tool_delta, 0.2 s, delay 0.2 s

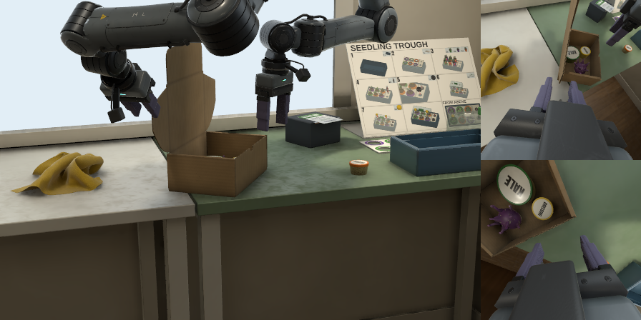R 71 385 1732, -6 100 5, 57 0 82, 74. L -208 307 1531, 26 64 72, 94 0 -33, 34. Base. Camera 521, 0 27 96, 100 2 0

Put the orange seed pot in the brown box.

R420553509500502507500 L500500500 B500500500
